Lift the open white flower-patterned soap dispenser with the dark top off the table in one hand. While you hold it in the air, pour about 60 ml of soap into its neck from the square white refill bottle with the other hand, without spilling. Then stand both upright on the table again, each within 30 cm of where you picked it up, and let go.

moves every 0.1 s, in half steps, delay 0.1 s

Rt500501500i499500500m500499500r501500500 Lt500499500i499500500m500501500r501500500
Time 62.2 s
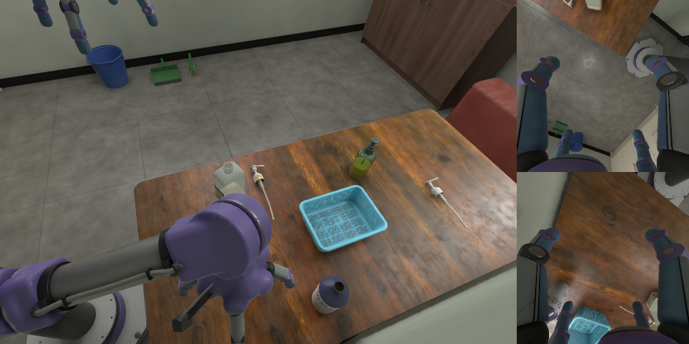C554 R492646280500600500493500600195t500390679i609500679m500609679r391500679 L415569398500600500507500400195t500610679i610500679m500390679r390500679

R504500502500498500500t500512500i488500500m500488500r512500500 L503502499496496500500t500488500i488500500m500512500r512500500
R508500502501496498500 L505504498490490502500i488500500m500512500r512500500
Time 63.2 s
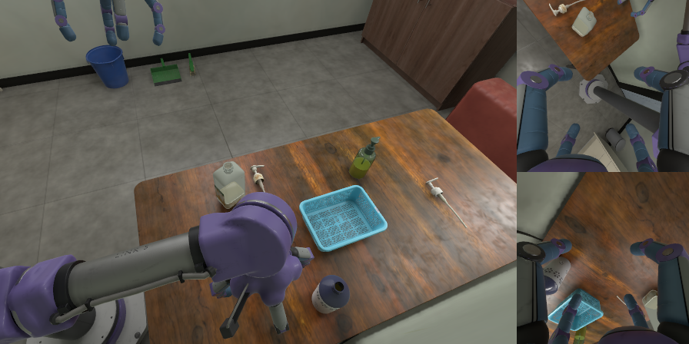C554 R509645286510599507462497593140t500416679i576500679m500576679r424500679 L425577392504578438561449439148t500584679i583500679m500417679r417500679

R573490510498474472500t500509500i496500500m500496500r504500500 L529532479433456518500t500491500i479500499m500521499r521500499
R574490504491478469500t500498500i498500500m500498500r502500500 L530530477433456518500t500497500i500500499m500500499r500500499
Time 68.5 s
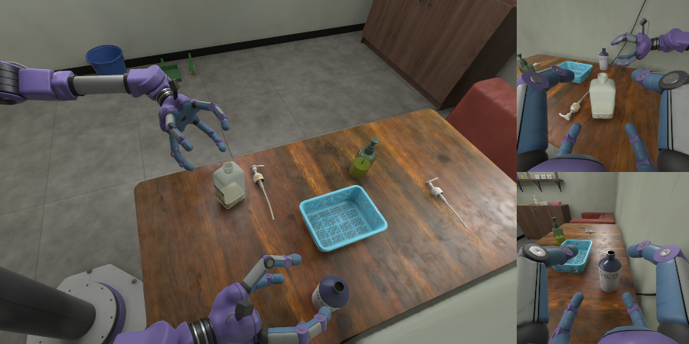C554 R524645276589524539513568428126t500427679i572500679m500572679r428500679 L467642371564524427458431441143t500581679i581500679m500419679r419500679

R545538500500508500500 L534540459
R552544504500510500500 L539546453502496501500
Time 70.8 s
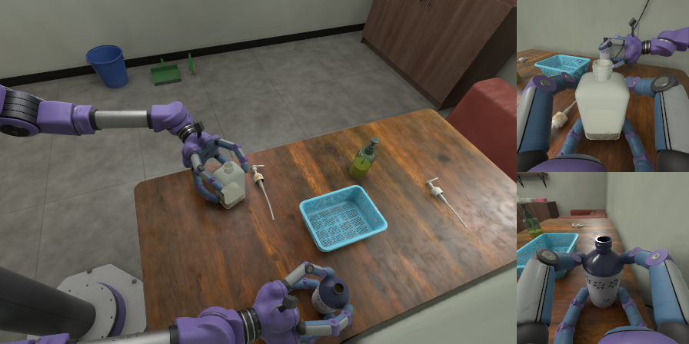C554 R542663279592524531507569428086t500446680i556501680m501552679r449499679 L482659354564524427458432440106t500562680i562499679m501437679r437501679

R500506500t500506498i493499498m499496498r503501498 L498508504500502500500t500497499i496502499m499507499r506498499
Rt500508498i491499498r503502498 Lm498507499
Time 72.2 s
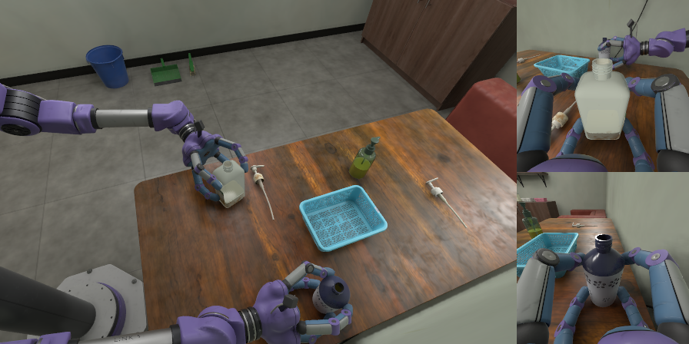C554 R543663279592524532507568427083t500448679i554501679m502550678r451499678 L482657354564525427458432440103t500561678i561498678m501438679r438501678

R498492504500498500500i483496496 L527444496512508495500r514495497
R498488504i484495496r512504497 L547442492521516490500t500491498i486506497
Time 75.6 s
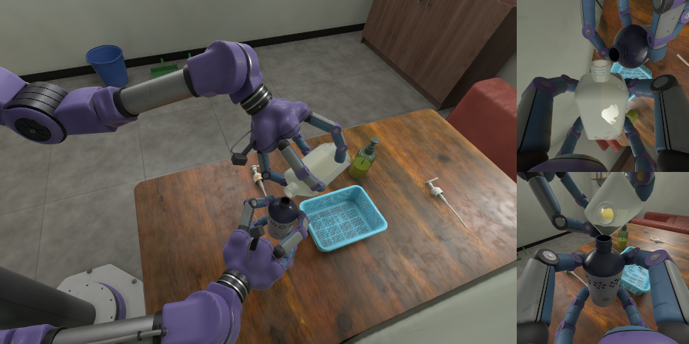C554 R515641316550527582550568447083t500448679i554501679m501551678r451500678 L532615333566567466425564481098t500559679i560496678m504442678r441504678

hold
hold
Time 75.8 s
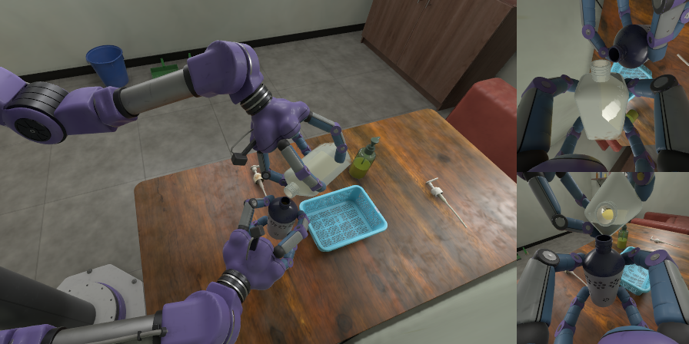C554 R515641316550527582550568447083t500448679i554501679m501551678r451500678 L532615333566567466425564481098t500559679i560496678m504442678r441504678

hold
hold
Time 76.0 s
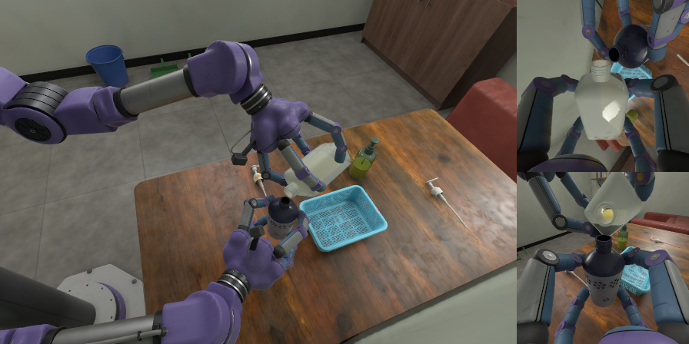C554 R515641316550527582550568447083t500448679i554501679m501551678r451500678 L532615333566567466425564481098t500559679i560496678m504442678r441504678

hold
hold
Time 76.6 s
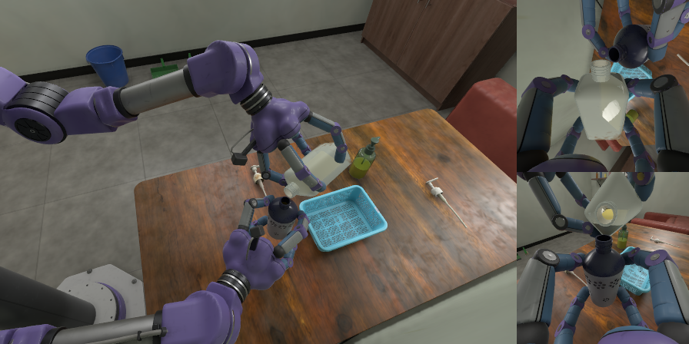C554 R515641316550527582550568447083t500448679i554501679m501551678r451500678 L532615333566567466425564481098t500559679i560496678m504442678r441504678

L498500499504500497500
Rt501511497m493486496 L499500497505500494500
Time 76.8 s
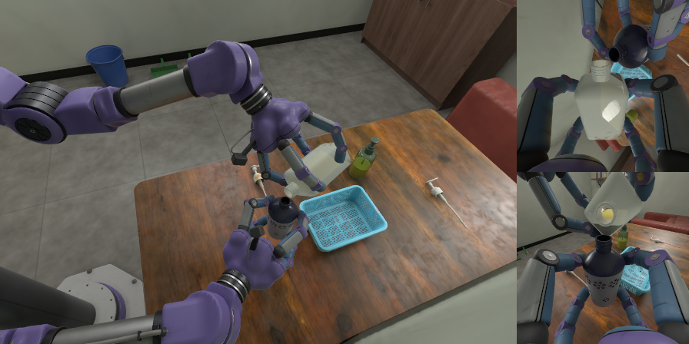C554 R515641316550527582550568447083t500448679i554501679m501551678r451500678 L532615333566567467426564482098t500559679i560496678m504442678r441504678

L497500496507500490500
L497500496509500491500
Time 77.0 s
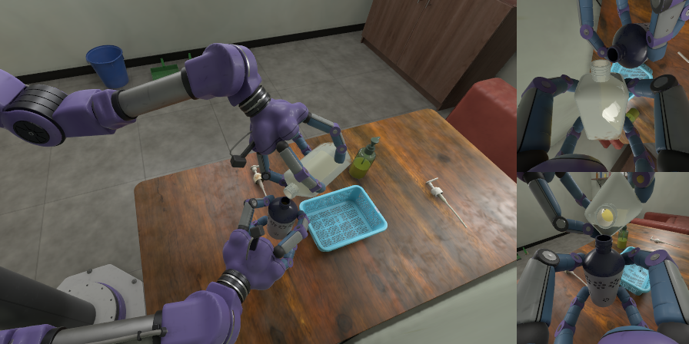C554 R515641316550527582550568447083t500448679i554501679m501551678r451500678 L532615333568566468428567484098t500559679i560496678m504442678r441504678

L497500496508500493500
L497500496505500494500
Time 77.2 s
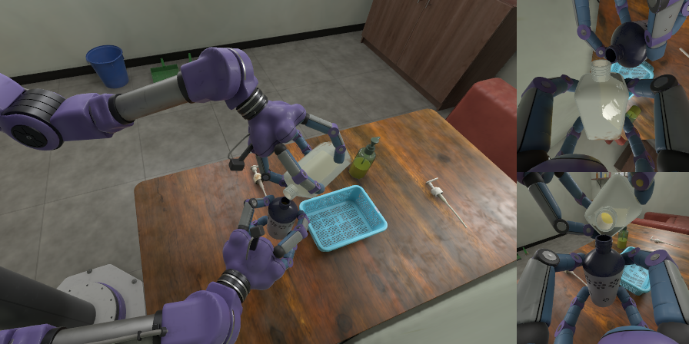C554 R515641316550527582550568447083t500448679i554501679m501551678r451500678 L531615332570565470429569486098t500559679i560496678m504442678r441504678

L496498498504500493500
L498494499505500494500
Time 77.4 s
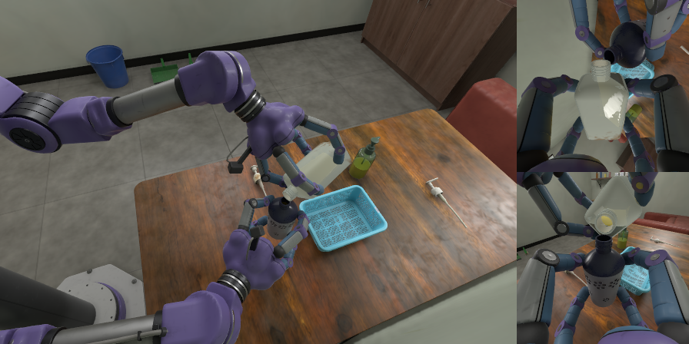C554 R515641316550527582550568447083t500448679i554501679m501551678r451500678 L531615332571564471431571487098t500559679i560496678m504442678r441504678

L498492499505500494500
L497494496505500494500
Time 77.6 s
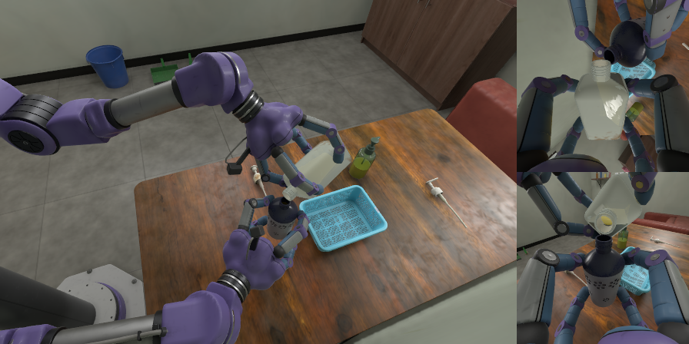C554 R515641316550527582550568447083t500448679i554501679m501551678r451500678 L531614332573563473433573489098t500559679i560496678m504442678r441504678

L496496498504500496500
L499494497504500496500
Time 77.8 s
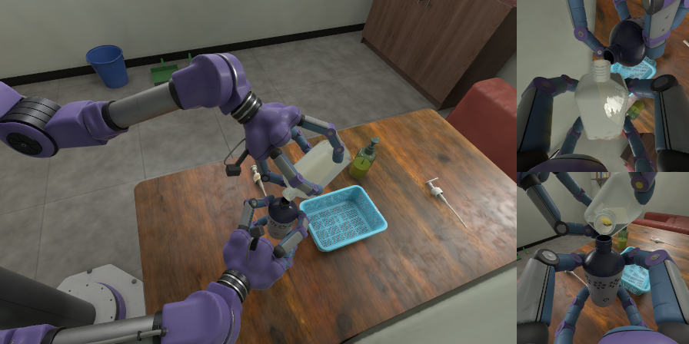C554 R515641316550527582550568447083t500448679i554501679m501551678r451500678 L531613332574562474434574490098t500559679i560496678m504442678r441504678

hold
L498498499502500496500
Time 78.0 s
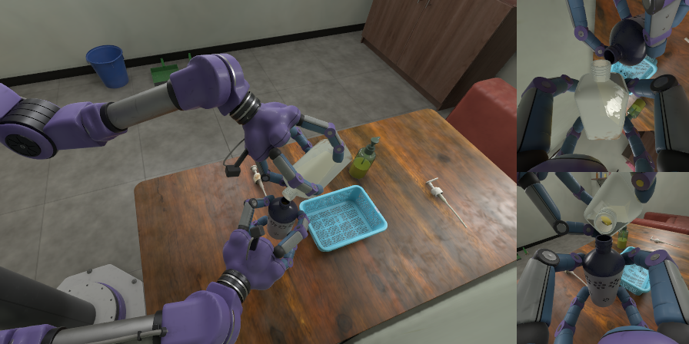C554 R515641316550527582550568447083t500448679i554501679m501551678r451500678 L531613332575561474435575491098t500559679i560496678m504442678r441504678

hold
hold
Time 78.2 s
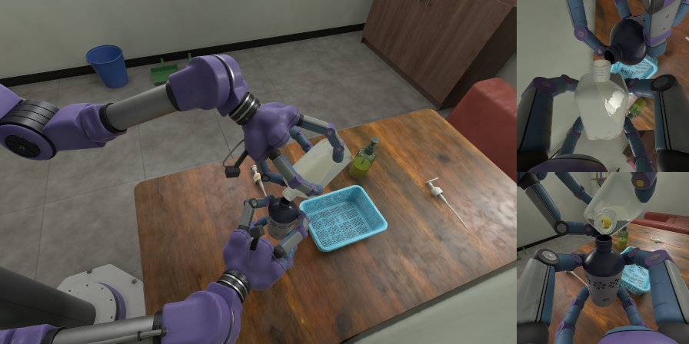C554 R515641316550527582550568447083t500448679i554501679m501551678r451500678 L531613332575561475436576491098t500559679i560496678m504442678r441504678

hold
hold
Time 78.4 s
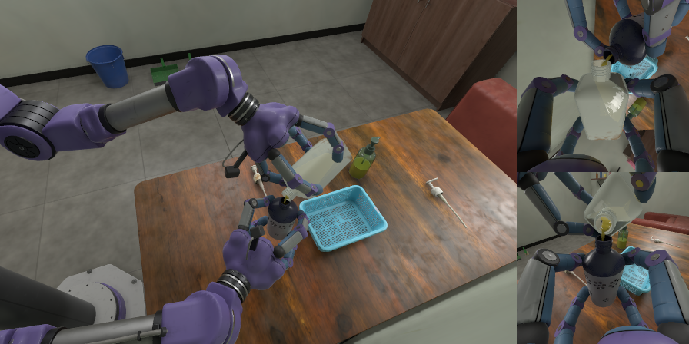C554 R515641316550527582550568447083t500448679i554501679m501551678r451500678 L531613332575561475436576491098t500559679i560496678m504442678r441504678

hold
hold
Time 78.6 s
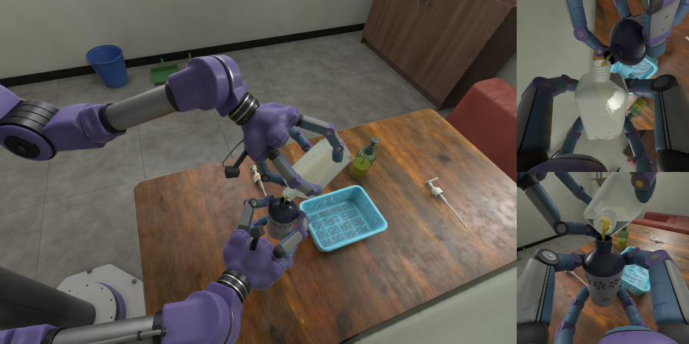C554 R515641316550527582550568447083t500448679i554501679m501551678r451500678 L531613332575561475436576491098t500559679i560496678m504442678r441504678

Rt501511497i484491495m492486496r512508496
hold
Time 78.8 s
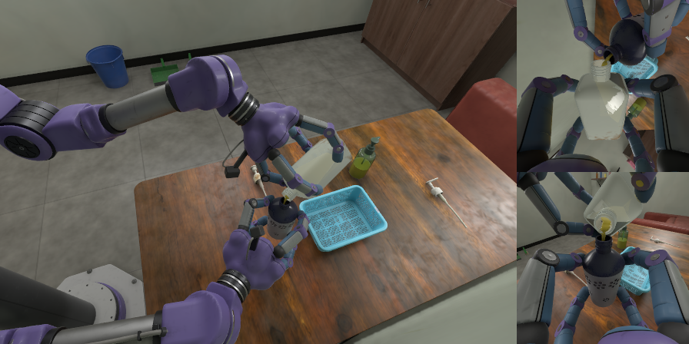C554 R515641316550527582550568447083t500448679i554501679m501551678r451500678 L531613332575561475436576491098t500559679i560496678m504442678r441504678

hold
hold
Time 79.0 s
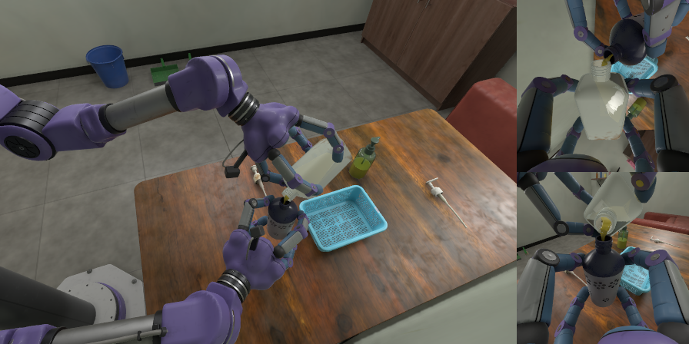C554 R515641316550527582550568447083t500448679i553501679m501551678r450500678 L531613332575561475436576491098t500559679i560496678m504442678r441504678

hold
hold
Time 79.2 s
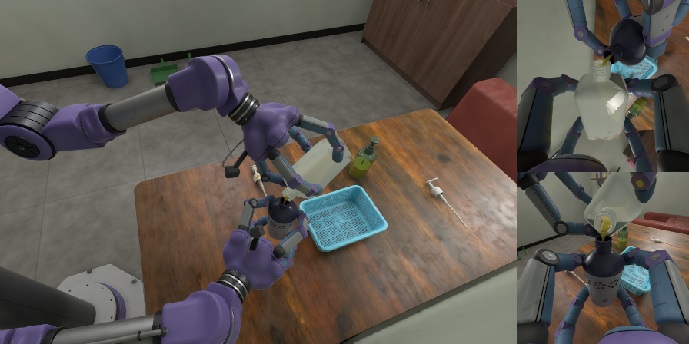C554 R515641316550527582550568447083t500448679i553501679m501551678r450500678 L531613332575561475436576491098t500559679i560496678m504442678r441504678

L499498497503500499500
L499496497
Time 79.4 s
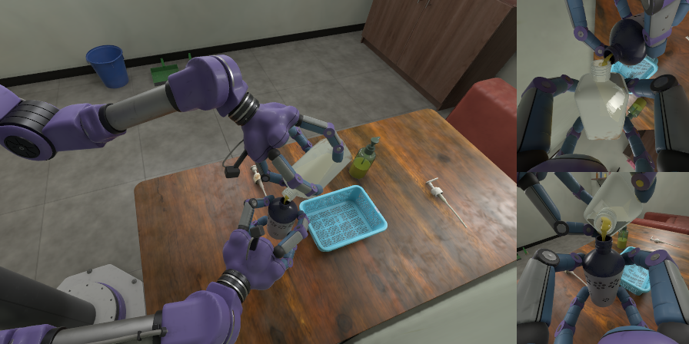C554 R515641316550527582550568447083t500448679i553501679m501551678r450500678 L531613332575561475436576492098t500559679i560496678m504442678r441504678

L499496497501500498500
L500496500502498496500
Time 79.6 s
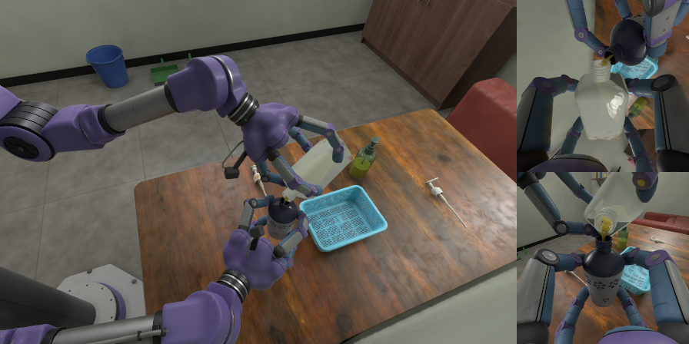C554 R515641316550527582550568447083t500448679i553501679m501551678r450500678 L531612331576560475436577492098t500559679i560496678m504442678r441504678

hold
L498498499501500498500
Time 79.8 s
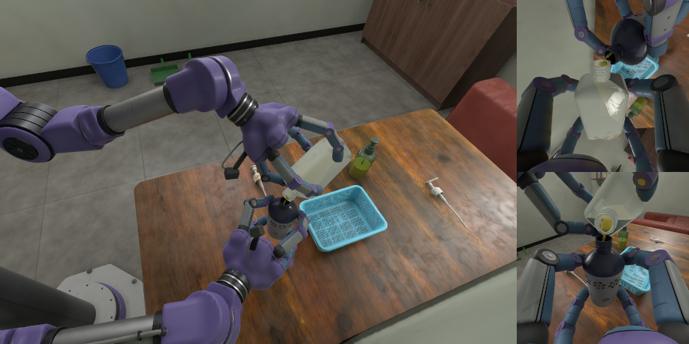C554 R515641316550527582550568447083t500448679i553501679m501551678r450500678 L531612331577560476437577492098t500559679i560496678m504442678r441504678

hold
hold
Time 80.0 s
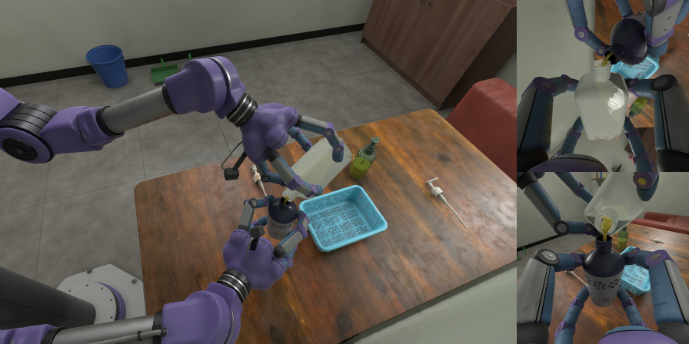C554 R515641316550527582550568447083t500448679i553501679m501551678r450500678 L530612331577560476437578493098t500559679i560496678m504442678r441504678

L500498500
hold
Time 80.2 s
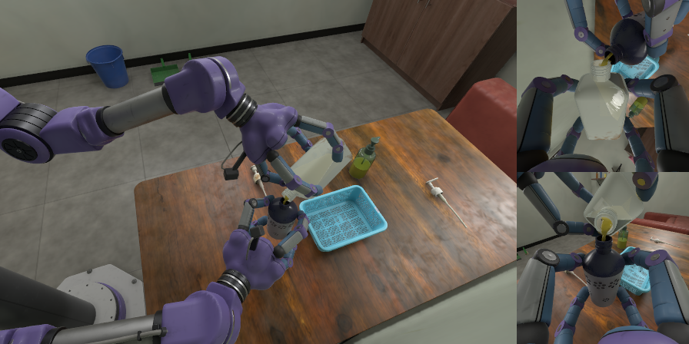C554 R515641316550527582550568447083t500448679i553501679m501551678r450500678 L530612331577560476437578493098t500559679i560496678m504442678r441504678

hold
hold
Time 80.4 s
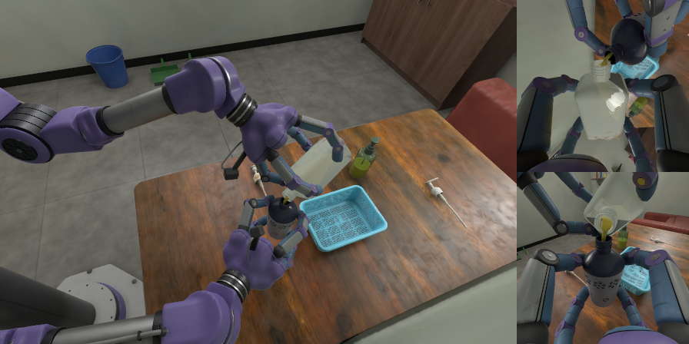C554 R515641316550527582550568447083t500448679i553501679m501551678r450500678 L530612331577560476437578493098t500559679i560496678m504442678r441504678

hold
hold
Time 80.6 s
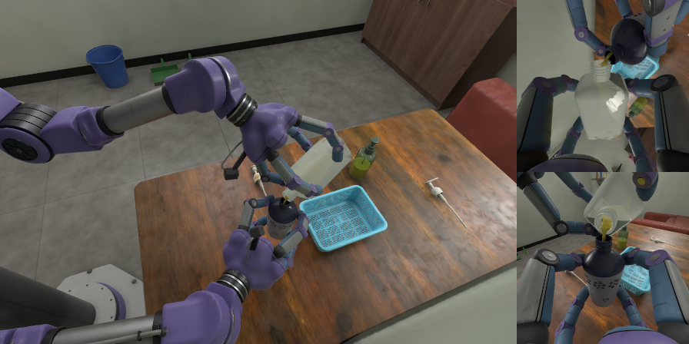C554 R515641316550527582550568447083t500448679i553501679m501551678r450500678 L530612331577560476437578493098t500559679i560496678m504442678r441504678

hold
hold
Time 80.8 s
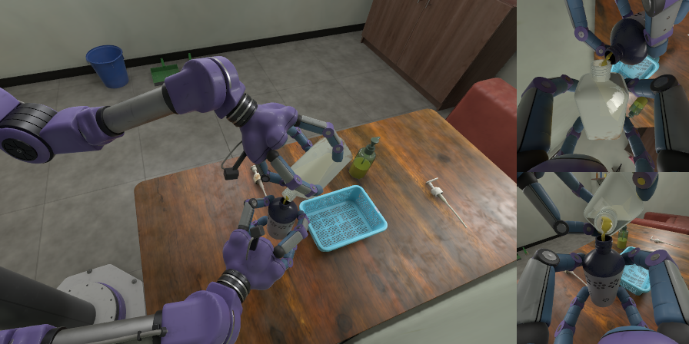C554 R515641316550527582550568447083t500448679i553501679m501551678r450500678 L530612331577560476437578493098t500559679i560496678m504442678r441504678

L500498500503500499500
L498498499504500497500
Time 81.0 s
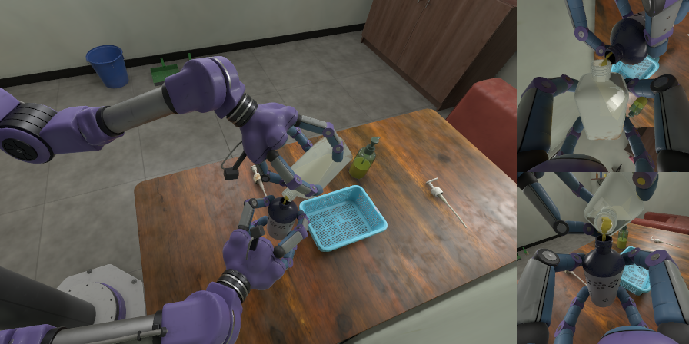C554 R515641316550527582550568447083t500448679i553501679m501551678r450500678 L530612331577560477438578493098t500559679i560496678m504442678r441504678

L498498499
L497498501501500498500
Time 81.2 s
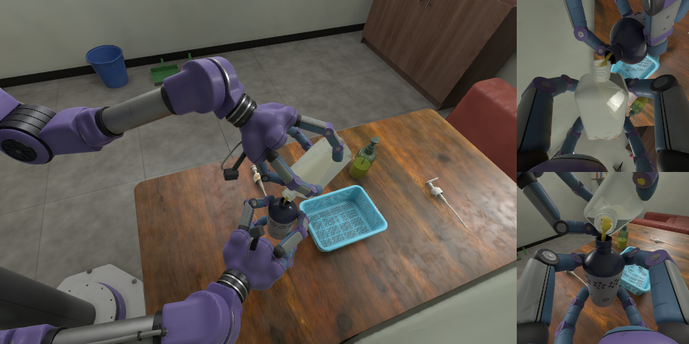C554 R515641316550527582550568447083t500448679i553501679m501551678r450500678 L530612331577559477438578494098t500559679i560496678m504442678r441504678

L500498500501500498500
hold
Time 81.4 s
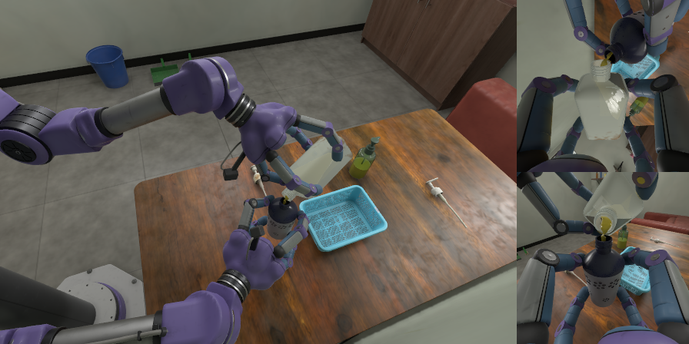C554 R515641316550527582550568447083t500448679i553501679m501551678r450500678 L530612331578559477439579494098t500559679i560496678m504442678r441504678

L498500499503500499500
L498498499
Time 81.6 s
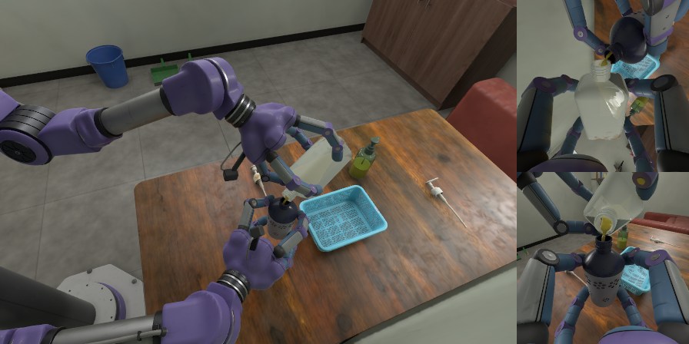C554 R515641316550527582550568447083t500448679i553501679m501551678r450500678 L530612331578558478439579495098t500559679i560496678m504442678r441504678

hold
hold
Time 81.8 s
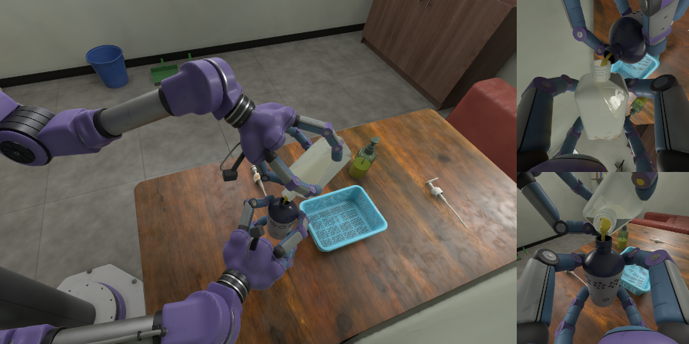C554 R515641316550527582550568447083t500448679i553501679m501551678r450500678 L530611331578558478439579495098t500559679i560496678m504442678r441504678

hold
L500498500501500498500
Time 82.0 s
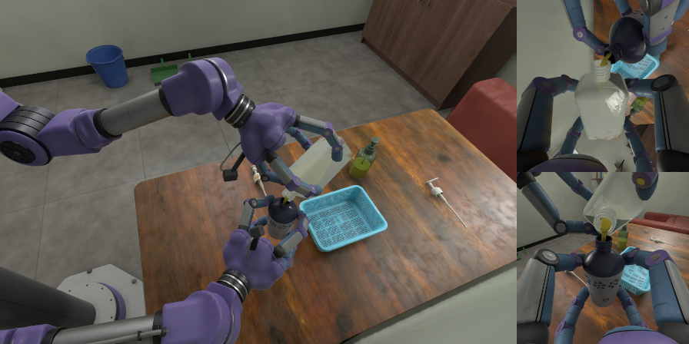C554 R515641316550527582550568447083t500448679i553501679m501551678r450500678 L530611331578558478439579495098t500559679i560496678m504442678r441504678

hold
L498500499
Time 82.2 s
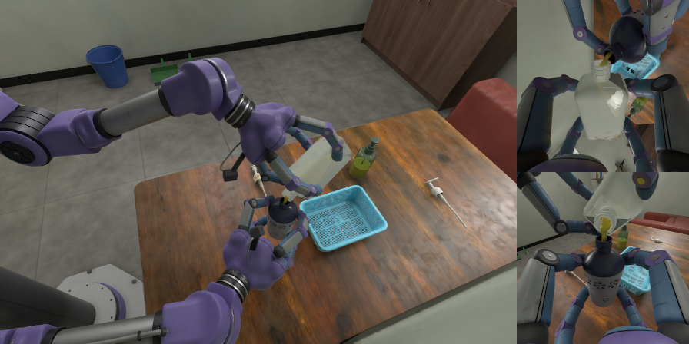C554 R515641316550527582550568447083t500448679i553501679m501551678r450500678 L530611331578558478440580495098t500559679i560496678m504442678r441504678

hold
hold
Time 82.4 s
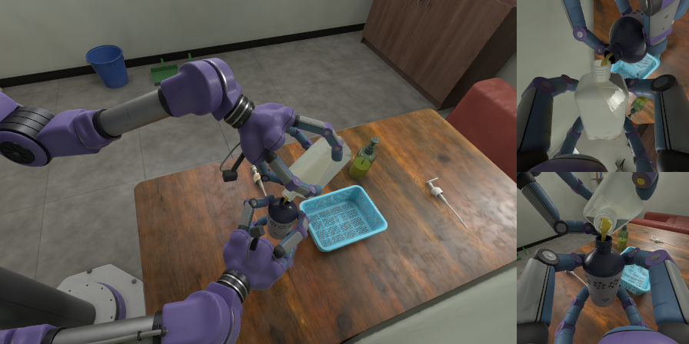C554 R515641316550527582550568447083t500448679i553501679m501551678r450500678 L530611331578558478440580495098t500559679i560496678m504442678r441504678

L500498500
hold
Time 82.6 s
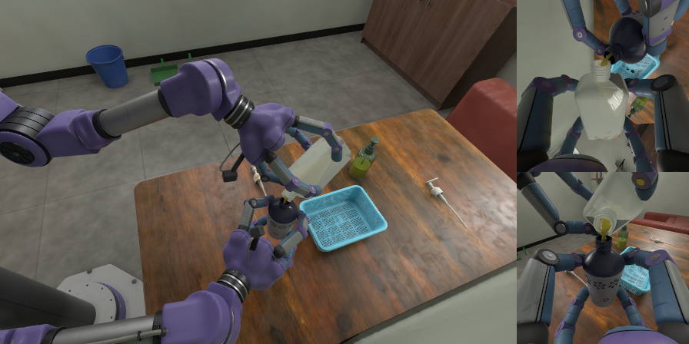C554 R515641316550527582550568447083t500448679i553501679m501551678r450500678 L530611331579558478440580495098t500559679i560496678m504442678r441504678

hold
hold
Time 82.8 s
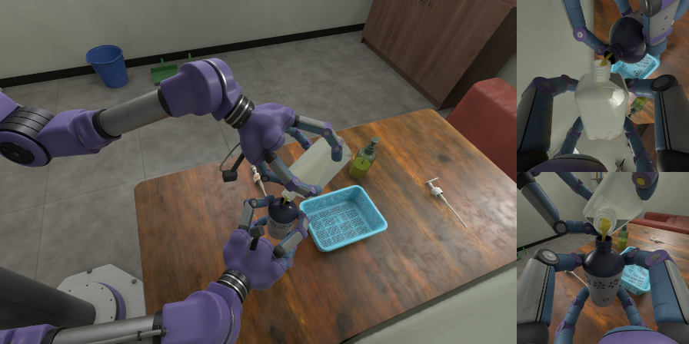C554 R515641316550527582550568447083t500448679i553501679m501551678r450500678 L530611331579558478440580495098t500559679i560496678m504442678r441504678

hold
hold
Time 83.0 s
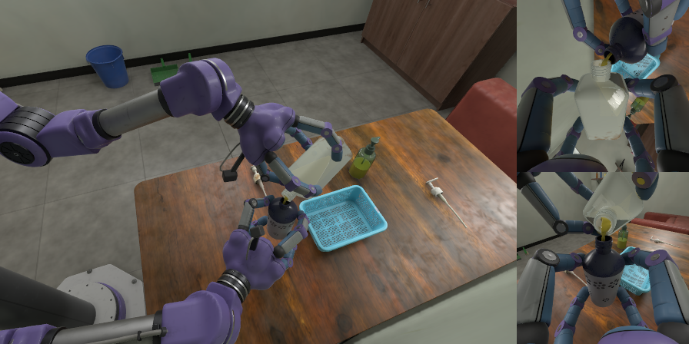C554 R515641316550527582550568447083t500448679i553501679m501551678r450500678 L530611331579558478440580495098t500559679i560496678m504442678r441504678

hold
Ri484499496m499485496r514500496
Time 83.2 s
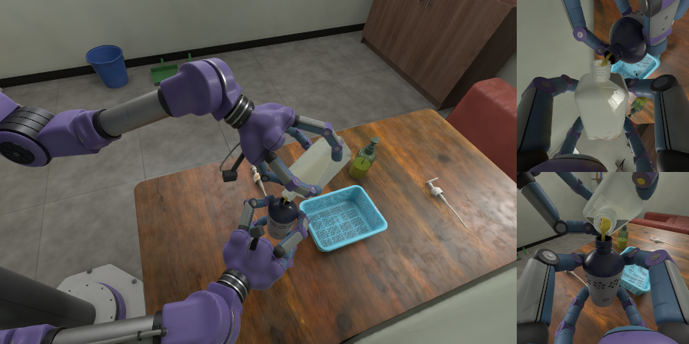C554 R515641316550527582550568447083t500448679i553501679m501551678r450500678 L530611331579558478440580495098t500559679i560496678m504442678r441504678

hold
hold
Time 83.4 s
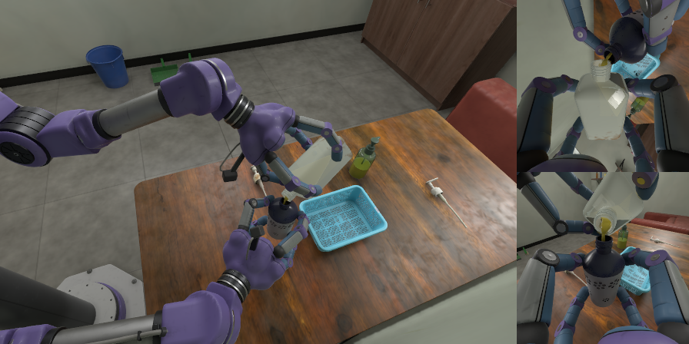C554 R515641316550527582550568447081t500449679i553503679m501550678r451498678 L530611331579558478440580495098t500559679i560496678m504442678r441504678

hold
L500498500501500498500
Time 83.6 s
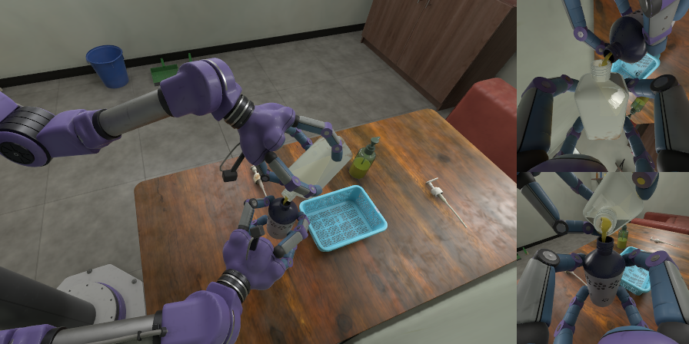C554 R515641316550527582550568447081t500449678i552504678m501549678r451497678 L530611331579558478440580495098t500559679i560496678m504442678r441504678

L498498499502500496500
hold
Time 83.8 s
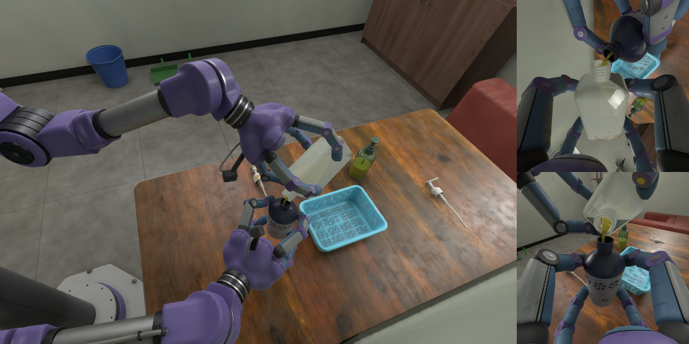C554 R515641316550527582550568447081t500449678i552504678m501549678r451497678 L530611331579557479441580496098t500559679i560496678m504442678r441504678

L498498499503500499500
L500498500503500499500
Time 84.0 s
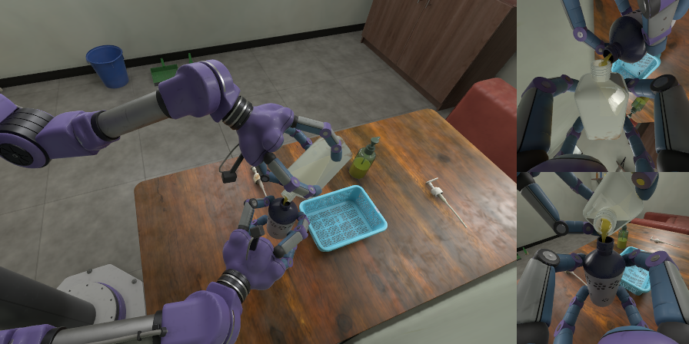C554 R515641316550527582550568447080t500449678i552504678m501549678r451497678 L530611331579557479441581496098t500559679i560496678m504442678r441504678

L501498498501500498500
L500498500
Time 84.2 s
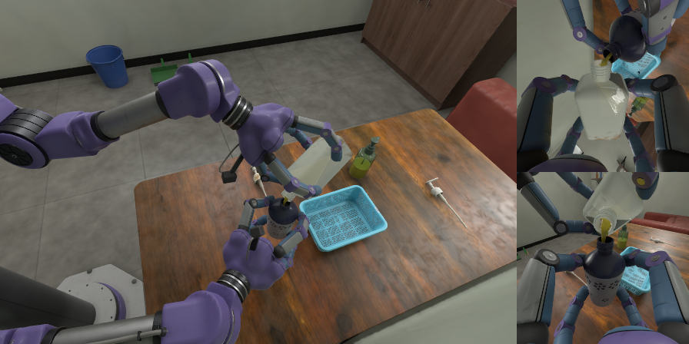C554 R515641316550527582550568447080t500449678i552504678m501549678r451497678 L530611331580557479442581497098t500559679i560496678m504442678r441504678

L498498499501500498500
hold
